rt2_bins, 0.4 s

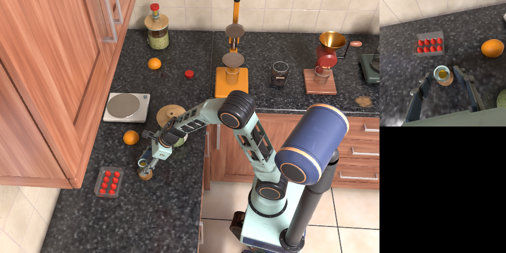R 556 -32 82, 52 21 -83, 37 -93 0, 66. Base. Camera 66 735 1445, 21 -58 -78, -96 -29 -4

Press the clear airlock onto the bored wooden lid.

0 128 128 126 128 128 128 206 128 128 128
